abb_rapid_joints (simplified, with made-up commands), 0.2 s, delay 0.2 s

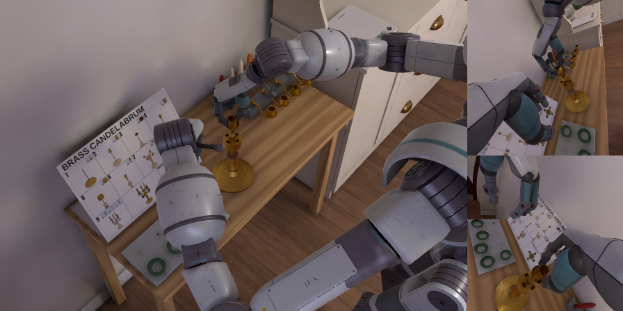R joints 64 23 -61 105 41 -77 30, 654 101 277, -1 0 -100, 79 61 -1, 6, tips 11 39 153, 34 75 155, 9 56 87. L joints 42 57 -26 112 77 -71 -15, 616 291 308, -1 -1 -100, -65 76 0, 44, tips 21 -26 153, 30 -90 154, 6 -90 154. Torso joints 549. Base. Camera -68 888 1485, 41 -45 -79, -75 -67 -1
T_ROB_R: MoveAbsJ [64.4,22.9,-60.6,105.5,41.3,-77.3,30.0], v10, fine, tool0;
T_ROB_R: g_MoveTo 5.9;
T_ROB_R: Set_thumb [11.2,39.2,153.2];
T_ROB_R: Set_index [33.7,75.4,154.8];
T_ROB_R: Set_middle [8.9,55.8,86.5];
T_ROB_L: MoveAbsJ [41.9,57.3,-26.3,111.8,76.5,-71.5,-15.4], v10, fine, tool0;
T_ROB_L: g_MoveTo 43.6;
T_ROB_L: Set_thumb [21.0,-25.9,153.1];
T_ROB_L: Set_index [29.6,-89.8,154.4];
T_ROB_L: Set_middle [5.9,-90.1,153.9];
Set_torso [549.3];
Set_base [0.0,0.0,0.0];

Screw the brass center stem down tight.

T_ROB_R: MoveAbsJ [64.4,22.9,-60.6,105.5,41.3,-77.5,30.1], v10, fine, tool0;
T_ROB_R: g_MoveTo 0.5;
T_ROB_R: Set_thumb [23.7,38.5,152.8];
T_ROB_R: Set_index [24.2,73.8,153.8];
T_ROB_R: Set_middle [8.9,55.7,86.2];
T_ROB_L: g_MoveTo 43.9;
T_ROB_L: Set_thumb [20.9,-26.0,153.1];
